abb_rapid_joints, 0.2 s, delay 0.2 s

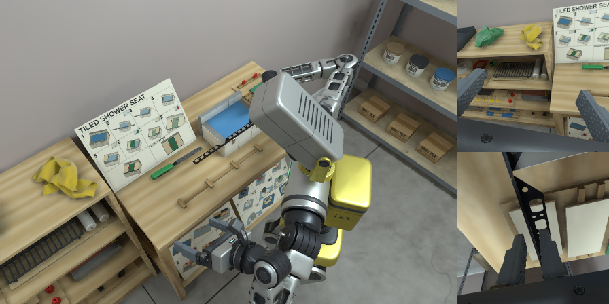R joints 78 108 -89 129 -105 96 -35, 211 -485 106, -19 -28 -94, 84 -55 0, 17. L joints 26 67 52 142 -81 99 6, 297 304 430, 89 -28 -37, -42 -81 -41, 110. Torso joints 446. Base. Camera 143 596 1196, 15 -57 -80, -96 -26 0
T_ROB_R: MoveAbsJ [78.1,107.8,-88.8,129.0,-104.9,96.4,-34.9], vmax, fine, tool0;
T_ROB_R: g_MoveTo 17.0;
T_ROB_L: MoveAbsJ [26.3,67.4,52.0,142.3,-80.6,98.7,5.8], vmax, fine, tool0;
T_ROB_L: g_MoveTo 110.0;
Set_torso [445.6];
Set_base [0.0,0.0,0.0];

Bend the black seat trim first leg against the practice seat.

T_ROB_R: MoveAbsJ [78.1,107.7,-88.9,129.0,-104.9,96.3,-34.9], vmax, fine, tool0;
T_ROB_R: g_MoveTo 0.0;
